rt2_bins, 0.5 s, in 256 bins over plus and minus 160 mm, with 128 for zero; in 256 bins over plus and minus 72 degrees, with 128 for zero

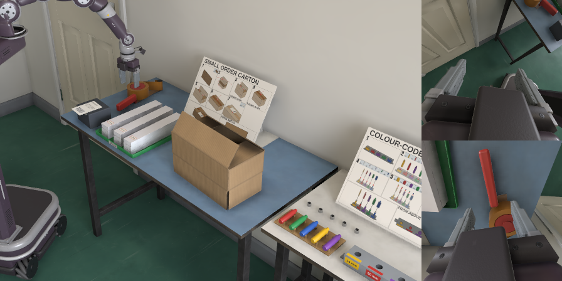R 333 -577 880, -1 0 -100, 30 95 0, 70. L 474 60 1096, 20 -64 -75, -95 -30 0, 94. Base. Camera -1787 -1472 2014, 82 19 -54, 23 -97 0

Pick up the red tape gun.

0 134 126 76 128 128 129 65 128 128 128 128 128 128 0 128 128 128
